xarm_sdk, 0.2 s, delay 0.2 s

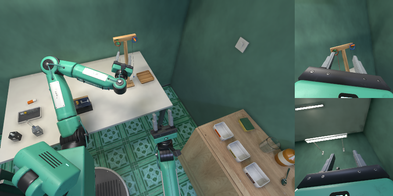R 502 170 454, -3 54 84, 99 10 -3, 60. L 401 613 437, 25 95 19, 91 -17 -38, 60. Camera 338 -149 1025, 17 58 -79, 97 -23 4
right.set_servo_cartesian([502.3, 169.6, 454.2, -1.8, -32.5, -83.3])
right.set_gripper_position(463)
left.set_servo_cartesian([400.5, 613.4, 436.9, -63.8, -64.9, -38.8])
left.set_gripper_position(461)

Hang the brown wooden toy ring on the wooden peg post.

right.set_servo_cartesian([502.2, 169.2, 454.3, -1.7, -32.6, -83.3])
left.set_servo_cartesian([406.0, 579.5, 430.4, -63.5, -64.9, -39.1])
